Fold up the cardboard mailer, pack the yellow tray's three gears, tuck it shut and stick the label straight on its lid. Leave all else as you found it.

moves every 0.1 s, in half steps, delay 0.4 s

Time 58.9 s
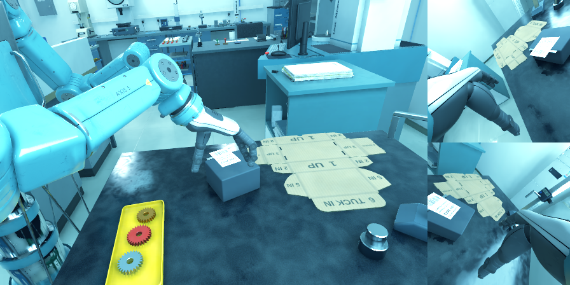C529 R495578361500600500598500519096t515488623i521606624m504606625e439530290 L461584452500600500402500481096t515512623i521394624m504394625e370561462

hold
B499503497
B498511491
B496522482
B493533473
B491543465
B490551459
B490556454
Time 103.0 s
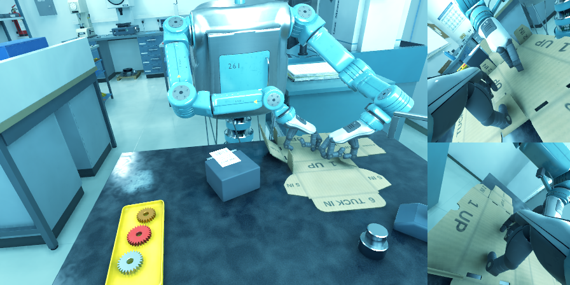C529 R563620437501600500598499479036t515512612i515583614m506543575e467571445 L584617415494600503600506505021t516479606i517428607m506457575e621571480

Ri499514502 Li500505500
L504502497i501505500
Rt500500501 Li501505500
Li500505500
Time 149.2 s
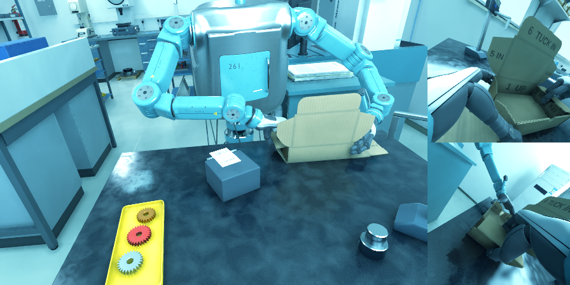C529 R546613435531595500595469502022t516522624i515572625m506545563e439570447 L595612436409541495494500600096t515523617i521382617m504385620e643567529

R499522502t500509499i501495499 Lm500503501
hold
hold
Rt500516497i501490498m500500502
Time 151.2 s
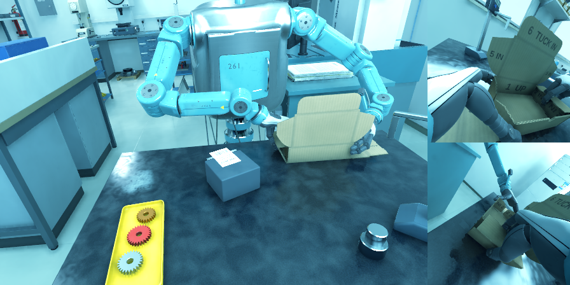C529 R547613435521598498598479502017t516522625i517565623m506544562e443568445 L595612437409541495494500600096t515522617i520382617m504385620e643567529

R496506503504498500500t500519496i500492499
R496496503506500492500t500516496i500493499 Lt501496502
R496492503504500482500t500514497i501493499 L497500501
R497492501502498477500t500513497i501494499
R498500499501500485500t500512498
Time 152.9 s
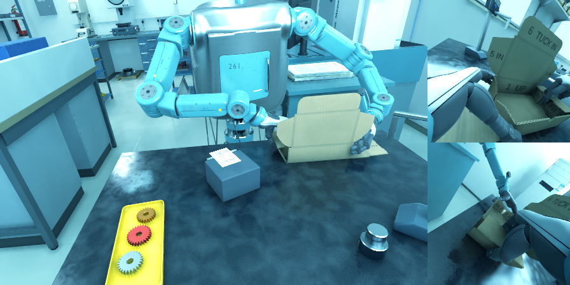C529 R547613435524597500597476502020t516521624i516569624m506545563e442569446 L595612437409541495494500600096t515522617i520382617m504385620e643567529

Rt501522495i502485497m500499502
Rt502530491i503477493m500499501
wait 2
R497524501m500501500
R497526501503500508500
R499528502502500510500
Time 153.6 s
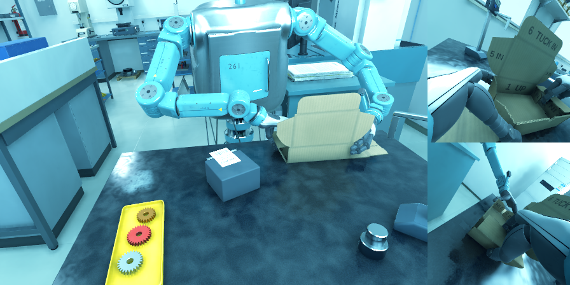C529 R547613435524597499597476502019t516522624i516568624m506544563e442569446 L595612437409541495494500600096t515522617i520382617m504385620e643567529

R499532502504500511500
R497534501505500513500
R497538501504500515500
R497538501
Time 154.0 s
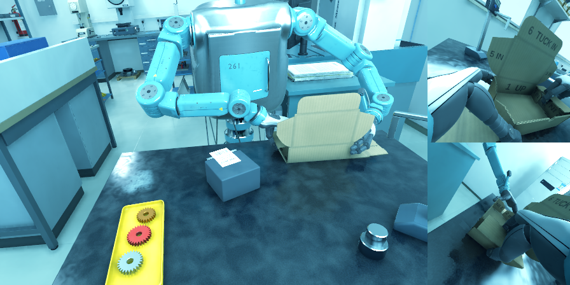C529 R547613435523597499597477502018t516522624i516566623m506545562e442569446 L595612437409541495494500600096t515522617i520382617m503385620e643567529

hold
hold
R496528500505500509500t501525493i502486497e507496495 Lt501497502
R495516502505500507500t501521495i502490498
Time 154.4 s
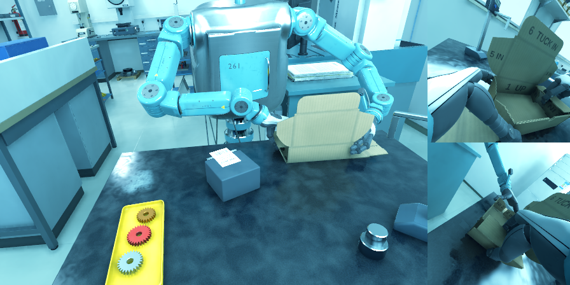C529 R547613435520598498598480502018t516522625i516565623m506545562e443569445 L595612437409541495494500600096t515521617i520382617m503385620e643567529

R495506502505500498500t501518496i501492499
R495496502504500491500t500516497i500493499
R495492502502498481500t500514497i500494499
R496492500503498475500t501513497i501494499 Lt500496501
R498500499502500483500t501512498i501495500 Lm500502500
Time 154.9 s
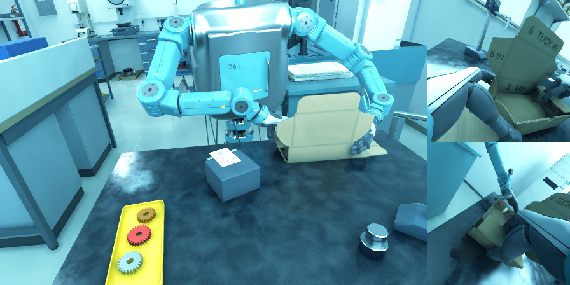C529 R547613435520598499598480502019t516522625i516567624m506545562e443568444 L595612437409541495494500600096t515522618i520382617m504385621e643567529

R502506501502500496500
R504508500501500507500t500511498i500495499
R506510501499500511500i500495499 Lt500496502
R504512500500500513500 Lt501495502
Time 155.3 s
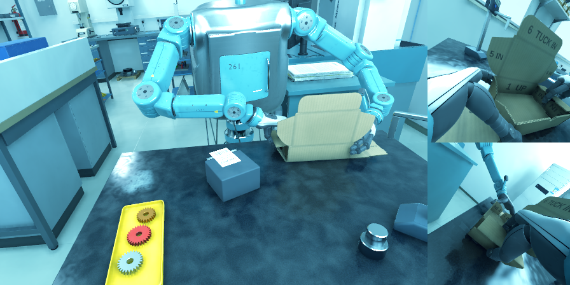C529 R546612436532595501595468502020t515521624i516568624m506545563e438569447 L595612436409541495495500600096t515523617i521382617m504385621e643567529

R504516502499500515500 Lt502494503m501503501
R502518501499500515500t501510498
R500520500501500512500
R500522500
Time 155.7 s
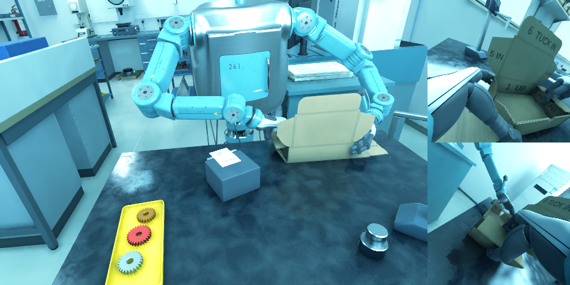C529 R546613435532595501595468502020t515521624i516569625m506545563e439569447 L595612436409541495494500600096t515522617i520382617m504385620e643567529

R497522501503500508500t500511498i501496499
hold
hold
hold
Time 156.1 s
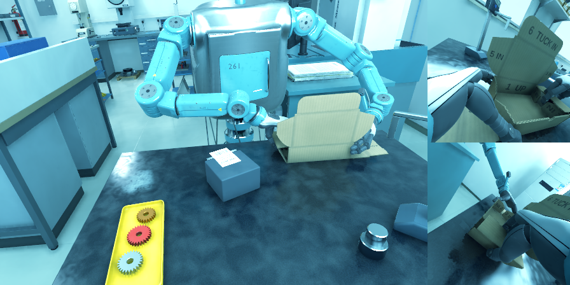C529 R547613435525597499597475502021t516521624i515569625m506545563e441569446 L595612437409541495494500600096t515522618i520382617m504385620e643567529

Rt500514497i500493499
Rt501523494i501485496m500499502
Rt502530491i503478493m500499501
hold
Rm500501500
R497522501 Lt502496502m500503501
hold
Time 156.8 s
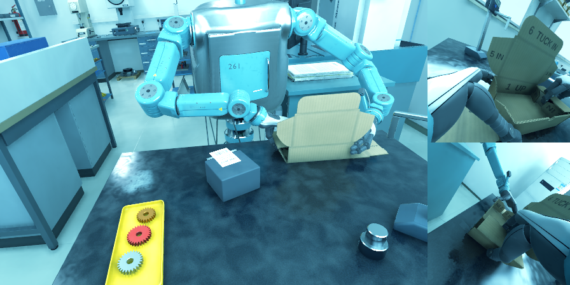C529 R547613435524597499597476502019t515522624i515568624m506545563e442568445 L595612437409541495495500600096t515521618i520382617m504385620e643567529

hold
R497524501
R497526501503500508500
R497528501504500511500
R497532501
R497536501504500515500
R497538501503500517500
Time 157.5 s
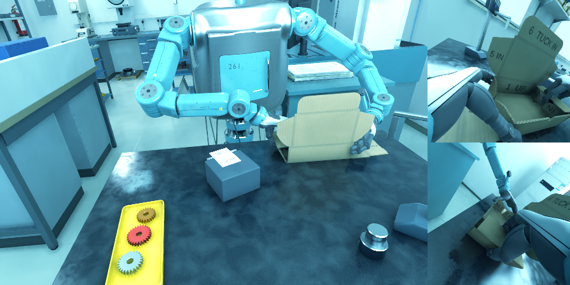C529 R547613435524597499597476502018t516522624i516565623m506545563e442569445 L595612437409541495495500600096t515522618i520382617m504385620e643567529

R497538501
Lt501496501
hold
Lt501497501
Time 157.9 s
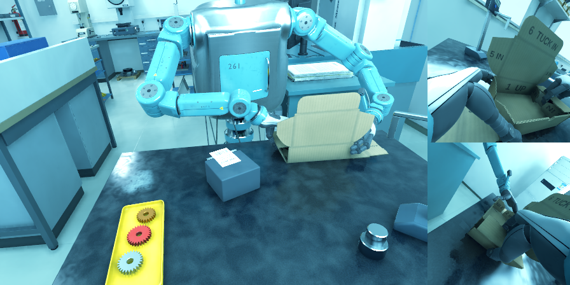C529 R547613435522598498598478502018t516522624i517565623m506545562e443568445 L595612437409541495494500600096t515522618i520382617m504385620e643567529

R496534500t501522495i501487497
R496518500505498507500t500506499i500496499
R494504499505498503500t500499500i500501500
R494498499505500498500t500499500
R496494500503500493500t500498500i501500500
R499490502502500487500t500498500i500501500
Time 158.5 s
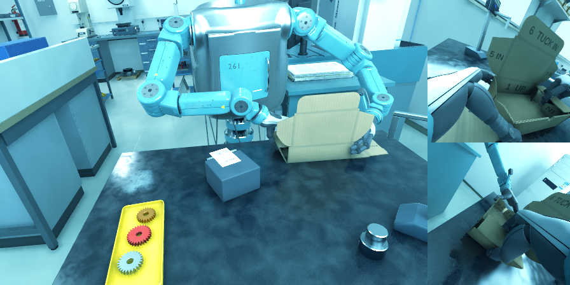C529 R547613435521598498598479502018t516522624i516565623m506545562e443568445 L595612437409541495494500600096t515521618i520382617m504385620e643567529

R500488500502500483500t500494500i500506501m500500502
R498486499501500480500t499488499i499516501m500499505 Lt499497501
R498488499501500479500t499483499i499526501m500498509
R500488500502500477500i499520501m500499507
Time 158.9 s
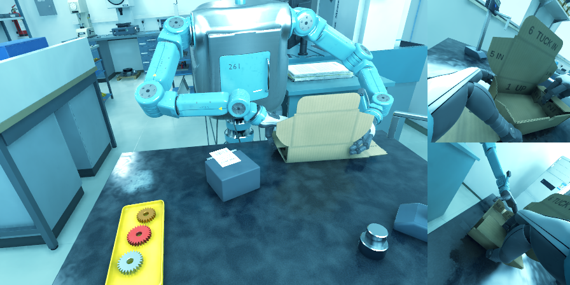C529 R547612435524597500597476502023t516519625i516568623m506545563e441568445 L594612437409541495494500600096t516522618i521382617m504385620e643567529

R500488500501500476500t500493500i500509500m500498508
R500488500500500478500t500499500i500499500m500501508
R500488500500500478500i500498500m500501504
R500488500501500476500m500501500
